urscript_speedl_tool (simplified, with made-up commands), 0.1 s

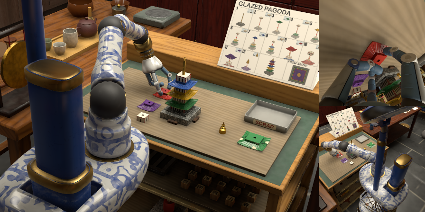R 46 948 1782, 39 89 -24, 77 -46 -45, 45, tips 0 16 116, 33 19 147, -33 18 147. Base. Camera 1777, 2 50 87, 100 -4 0

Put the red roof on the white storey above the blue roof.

speedl(in_tool([-0.001, -0.004, 0.007, 0.00, 0.00, 0.00]), a=5)
rq_move(174)
set_thumb([0.000, 0.000, 0.000])
set_index([0.000, 0.000, 0.000])
set_middle([0.000, 0.000, 0.000])
set_base([0.000, 0.000, 0.00])
